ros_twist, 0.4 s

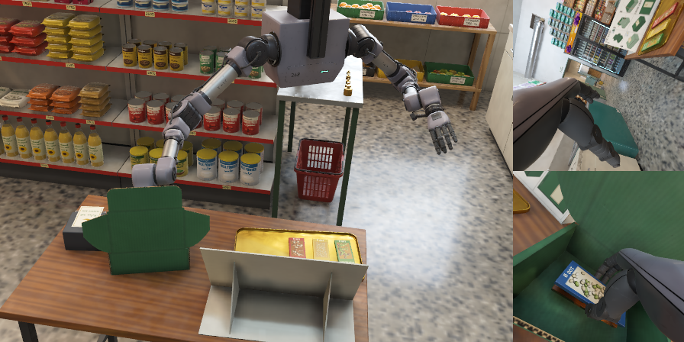R 458 -709 45, 0 0 -100, 97 -24 0, 47, tips 15 15 124, 23 77 125, 5 78 126, -14 77 121, -33 72 109. L 480 345 224, 61 14 -78, -65 66 -38, 96, tips 15 12 123, 26 -105 124, 5 -106 125, -16 -106 122, -40 -102 103. Base. Camera 1805 -947 1137, -79 34 -52, 37 93 4

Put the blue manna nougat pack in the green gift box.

right_twist: {linear: {x: 0.000, y: 0.001, z: -0.027}, angular: {x: 0.00, y: 0.00, z: 0.00}}
right_gripper: {position: 0.032}
right_thumb: {thumb_x: 0.000, thumb_y: 0.000, thumb_z: 0.000}
right_index: {index_x: 0.000, index_y: 0.000, index_z: 0.000}
right_middle: {middle_x: 0.000, middle_y: 0.000, middle_z: 0.000}
right_ring: {ring_x: 0.000, ring_y: 0.000, ring_z: 0.000}
right_little: {little_x: 0.000, little_y: 0.000, little_z: 0.000}
left_twist: {linear: {x: 0.000, y: 0.000, z: 0.000}, angular: {x: 0.00, y: 0.00, z: 0.00}}
left_gripper: {position: 0.096}
left_thumb: {thumb_x: 0.000, thumb_y: 0.000, thumb_z: 0.000}
left_index: {index_x: 0.000, index_y: 0.000, index_z: 0.000}
left_middle: {middle_x: 0.000, middle_y: 0.000, middle_z: 0.000}
left_ring: {ring_x: 0.000, ring_y: 0.000, ring_z: 0.000}
left_little: {little_x: 0.000, little_y: 0.000, little_z: 0.000}
cmd_vel: {linear: {x: 0.000, y: 0.000}, angular: {z: 0.000}}
